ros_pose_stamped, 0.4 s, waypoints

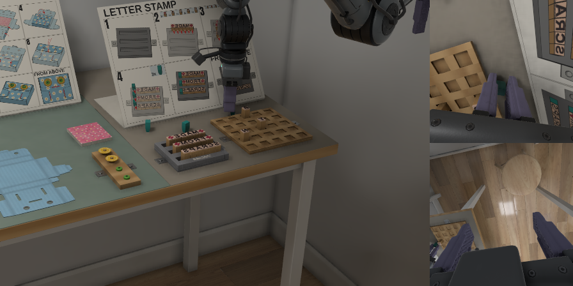R 617 -31 317, 0 0 -100, 0 -100 0, 94. L 369 377 29, 0 0 -100, 46 89 0, 17. Base. Camera -544 -1035 794, 47 75 -46, 86 -50 5
right_pose: {position: {x: 0.6171, y: -0.0312, z: 0.3167}, orientation: {x: 1.000, y: 0.000, z: 0.000, w: 0.000}}
right_gripper: {position: 0.0940}
left_pose: {position: {x: 0.3688, y: 0.3769, z: 0.0290}, orientation: {x: -0.238, y: -0.971, z: 0.000, w: 0.001}}
left_gripper: {position: 0.0168}
base: {forward: 0.0000, left: 0.0000, turn_left: 0.000}

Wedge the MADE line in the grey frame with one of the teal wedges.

left_pose: {position: {x: 0.3687, y: 0.3770, z: 0.0361}, orientation: {x: -0.238, y: -0.971, z: 0.000, w: 0.001}}
left_gripper: {position: 0.0078}
base: {forward: -0.0001, left: 0.0001, turn_left: 0.000}
